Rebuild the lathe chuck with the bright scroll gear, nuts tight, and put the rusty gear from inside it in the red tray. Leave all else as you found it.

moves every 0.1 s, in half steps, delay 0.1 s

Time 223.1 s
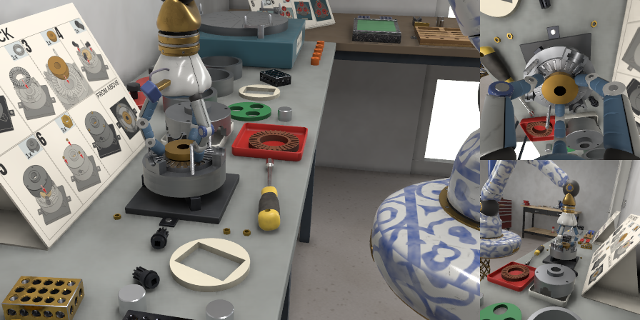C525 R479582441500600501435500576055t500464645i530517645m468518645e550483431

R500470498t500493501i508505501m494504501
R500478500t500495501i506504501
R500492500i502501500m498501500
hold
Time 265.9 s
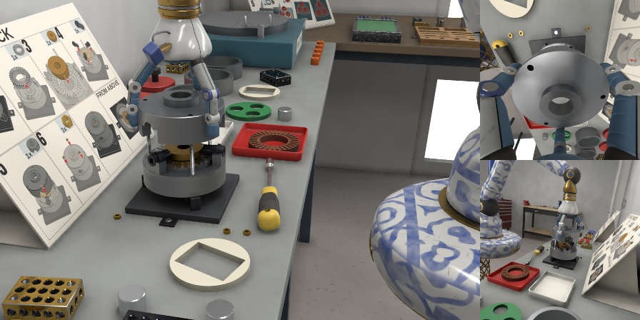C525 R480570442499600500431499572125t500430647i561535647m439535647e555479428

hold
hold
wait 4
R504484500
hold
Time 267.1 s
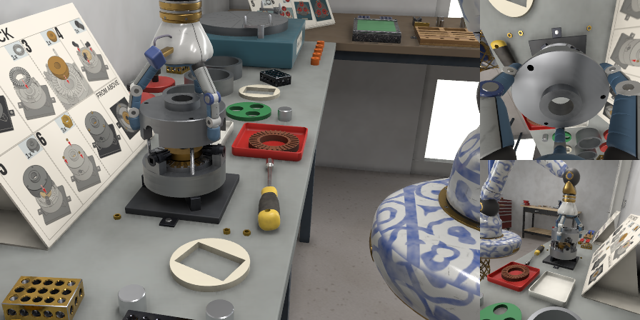C525 R480571442499600500431499572125t500430647i561536647m439535647e555479428

R502510500
R502510500e495504509
R502510500
R504512498
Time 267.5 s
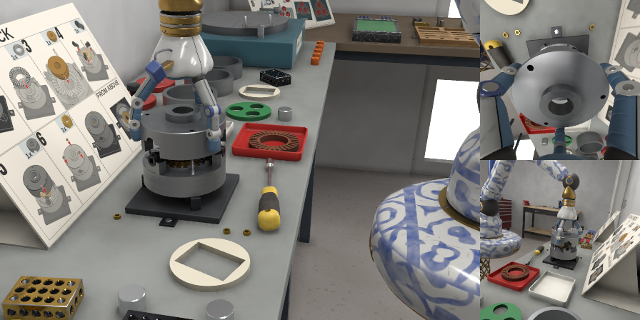C525 R480576442499600500431499572125t500430647i561536647m439535647e553480429

R504510498
R502508500
R502506500
R504504500
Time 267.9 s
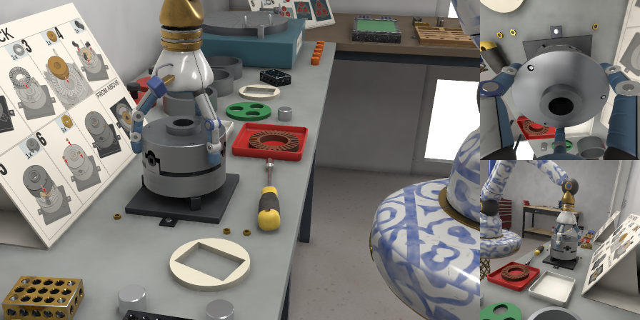C525 R480581442499600500431499572125t500430647i561536647m439536647e552481429

hold
hold
R502490500
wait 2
R502492500
R502494500
R502498500
R502488500500500500500
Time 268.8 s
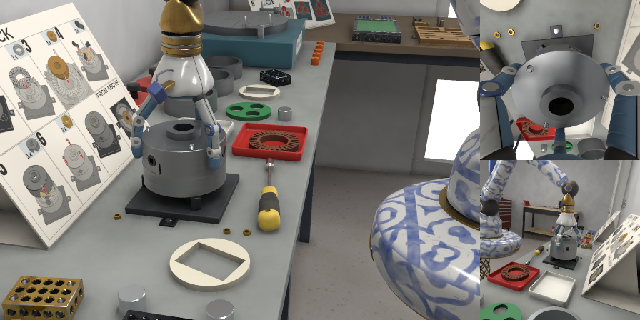C525 R480583442499600501431499572125t500430647i561536647m439536647e551482430

hold
hold
hold
hold
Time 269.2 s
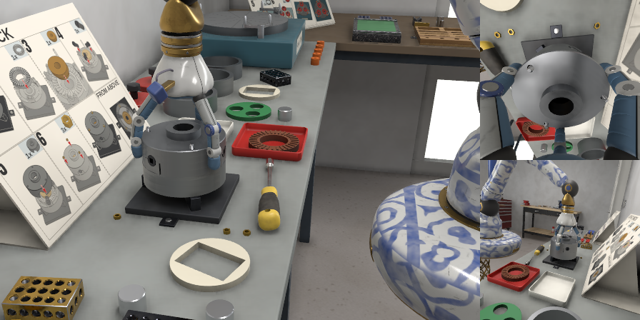C525 R480583442499600501431499572125t500430647i561536647m439536647e551482429

hold
R502500500m543475497
Rt500520501i463479500m537478500
R502498500t500510503i479488504m521488504
Rt500498502i498499503m502499503
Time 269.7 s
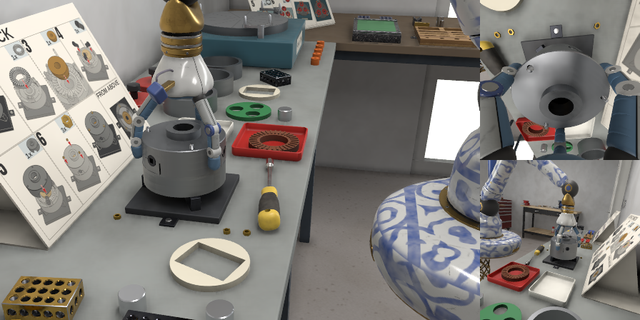C525 R480583442499600501431499572126t500429647i561535647m438535647e551482430

Rt500491500i508505500m496502501
Ri508505499m491505499
Ri506503499
Rt500496499
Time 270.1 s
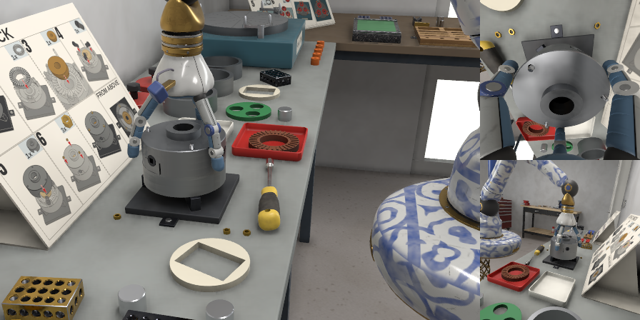C525 R480583442499600501431499572142t500421647i570541647m431540647e551482429

hold
R500498500t500499500
R500484500
R500470500
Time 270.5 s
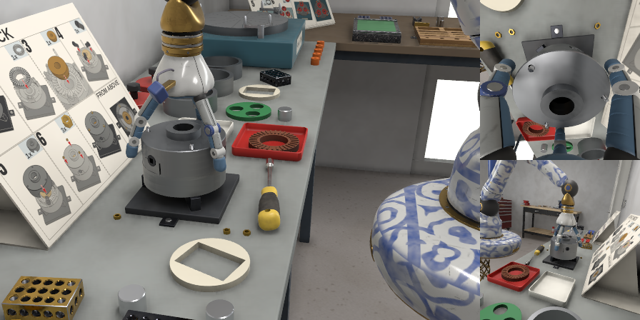C525 R480582442499600501431499572142t500418647i571541647m429541647e551482429

R500462500
R500460500t500502500i498499500m502499500
R500468500t500508500i493496500m507496500
R502476498t500512500i490494500m510494500
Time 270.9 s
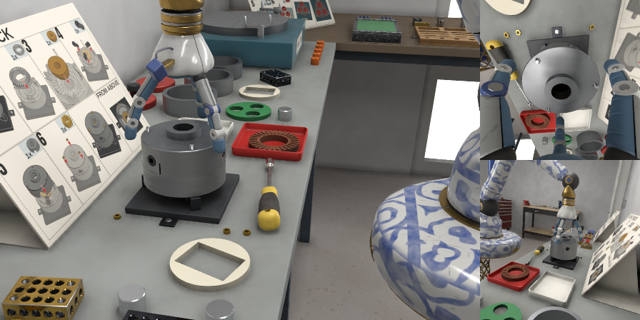C525 R480574442499600501431499572142t500420647i570540647m430540647e554480429

R503480494500502500500t500510500i491495500m509494500
R505480489t500508499i491495499m509495499
R511482485t500505500i491495500m509495500
R514486480498502500500t500505500i491495500m510495500
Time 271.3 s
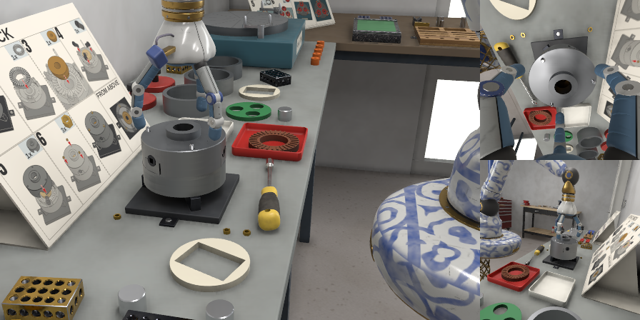C525 R481570440499600501432499573117t500433647i557533647m443533647e556479427

R516492476t500506500i490494500m510494500
R516496474500502500500t500507500i490494500m510494500
R517496472t500508500i490494500m510494500
R517498472500502498500t500508500i490494498m510494498
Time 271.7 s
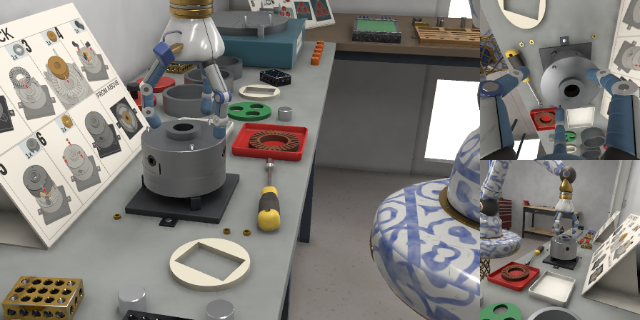C525 R485568434498600501433499574093t500441647i545526647m455526647e560477425

R517500474t500508500i490494494m510494494
R516502474t500508500i490494490m510494490
R517500474t500508500i489494488m511494488
R517500472500502500500t500511495i490494492m510494492
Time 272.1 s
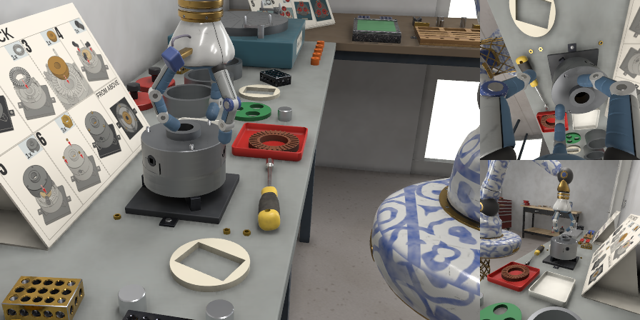C525 R489568429499600501433499575066t500451647i532518639m468518639e563475423

R517500472t500512491i491495496m509495496
R516498474t500512488i492495499m508495499
R517500474498502498500t500512490i495497499m505497499
R517502474t500509494i495497499m505497499
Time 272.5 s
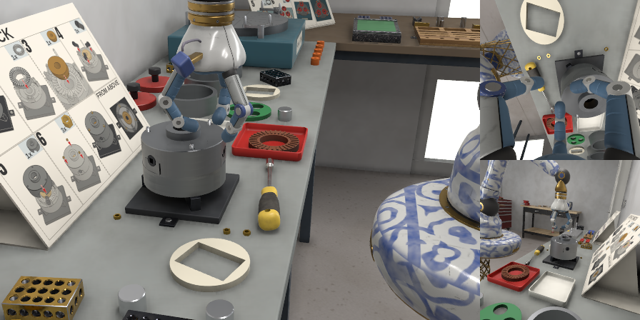C525 R492568423499600501434499575039t500466636i521512633m479512633e567474421

R516506474t500507498i495497500m505498500
R514510477500502500500t500505500i496498500
R514516478t500505500m502499500
R512522483t500506500
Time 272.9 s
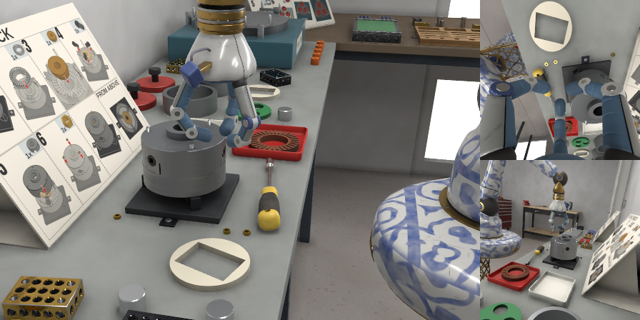C525 R496570417499600500435499576025t500476633i516509633m484510633e569473419

R509526487500502500500t500505500
R505528493t500501499i498499499m502498499
R504530496t500502498i495497497m505497497
R500530498500502500500t500501500i501500500m499500500
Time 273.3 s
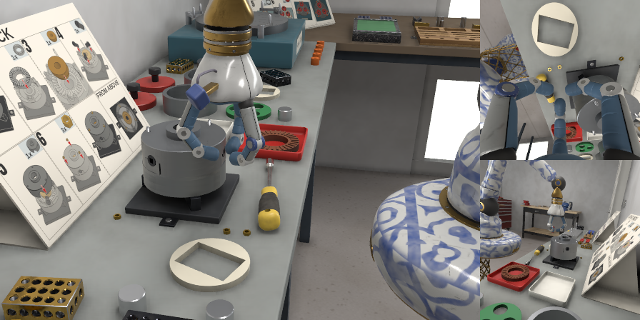C525 R498576415499600500436499577020t500480632i515509632m485508632e568473419

R500530500i502501501m498501501
R500530500498502500500t500501501
R500530500
R500530502500502500500
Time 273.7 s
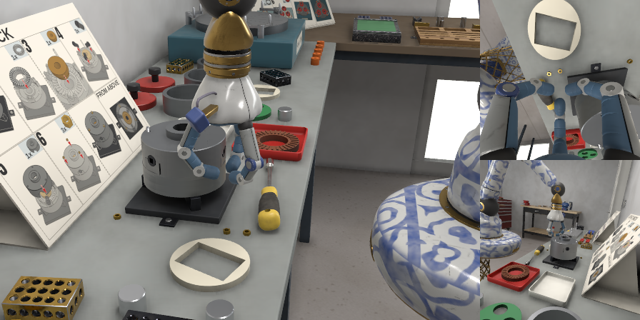C525 R497583414500600500437500578020t500482632i515509632m485509632e564474419

R502530500
R502528500
R500526500
R500524500500502500500
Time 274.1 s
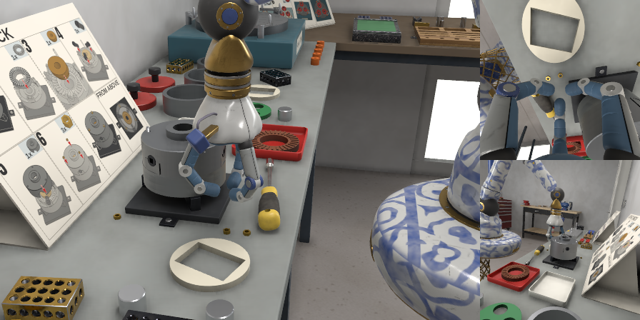C525 R498590414500600500438500578020t500482632i516509633m484509632e560476419

R500518500
R500516500
R500514500
R500512500
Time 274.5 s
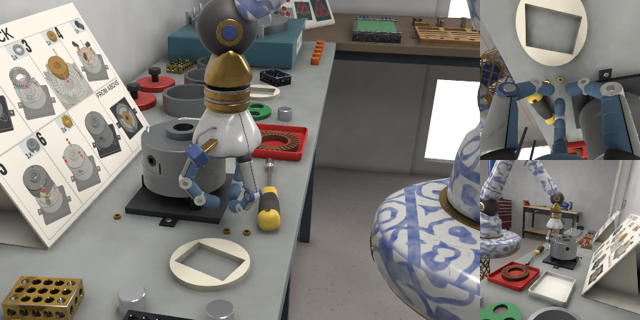C525 R497594414500600500438500579020t500482632i516509633m484509632e557477420

R500508500
R500506500
hold
hold
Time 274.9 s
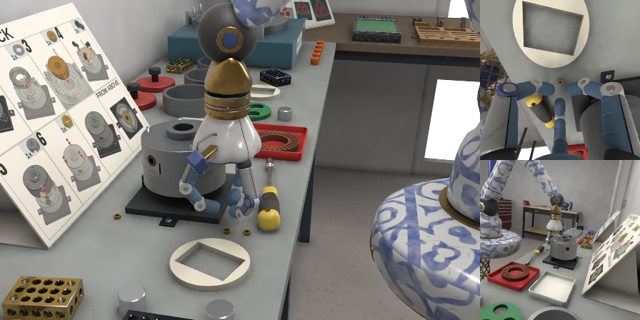C525 R497596414500600500438500579020t500482632i516509633m484509632e556478420

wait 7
R500502502
hold
R498500500
hold
R500500500
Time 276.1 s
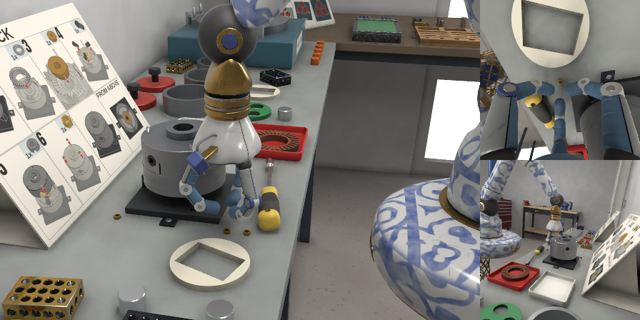C525 R497596415500600500438500579020t500482632i516509633m484509632e556478420

R502502500
R500520500500492500500
R498538498500484500500
R498540498500486500500
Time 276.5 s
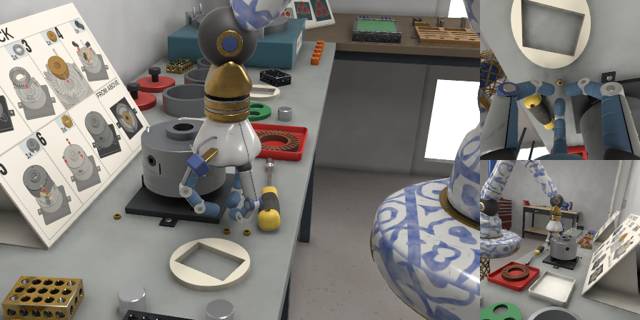C525 R497598415500600500436500577020t500482632i516509633m484509632e554479420

R502530500
R502516500
hold
hold
